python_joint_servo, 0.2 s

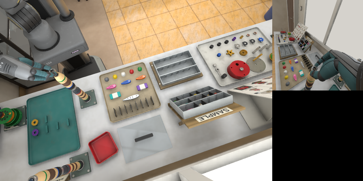R joints -27 5 -39 94 50 68 -37, 480 75 1056, -18 47 -87, 93 37 1, 8, tips 14 24 104, 13 53 105, 6 37 55. Torso joints 444. Base. Camera 792 232 1419, -34 11 -93, 45 89 -6
arm.servo_j([-0.463, 0.091, -0.674, 1.648, 0.867, 1.185, -0.646])
arm.gripper.move(0.008)
arm.move_thumb(0.014, 0.024, 0.104)
arm.move_index(0.013, 0.053, 0.105)
arm.move_middle(0.006, 0.037, 0.055)
torso.move(0.444)
base.move(0.000, 0.000, 0.000)

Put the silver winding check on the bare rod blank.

arm.servo_j([-0.460, 0.095, -0.671, 1.680, 0.882, 1.161, -0.676])
arm.gripper.move(0.000)
arm.move_thumb(0.014, 0.029, 0.103)
arm.move_index(0.014, 0.048, 0.104)
